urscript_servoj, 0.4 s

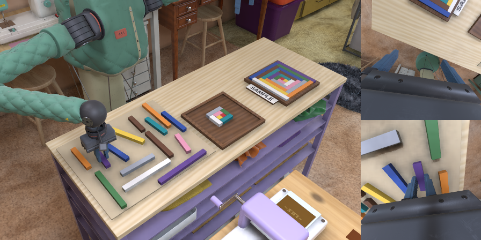R joints 127 83 -124 110 95 -91 39, 628 -594 36, -1 0 -100, -23 -97 0, 19. L joints 116 59 -86 114 113 -108 59, 629 301 292, 0 0 -100, 0 -100 0, 110. Torso joints 468. Camera 1384 -1063 983, -47 57 -67, 77 64 0
servoj([2.2213, 1.4550, -2.1714, 1.9266, 1.6519, -1.5891, 0.6863]) # right
rq_move(211) # right
servoj([2.0182, 1.0309, -1.4948, 1.9827, 1.9756, -1.8836, 1.0267]) # left
rq_move(0) # left
set_torso([0.468])

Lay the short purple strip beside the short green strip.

servoj([2.2375, 1.4497, -2.1330, 1.9186, 1.6752, -1.6395, 0.6864]) # right
rq_move(220) # right
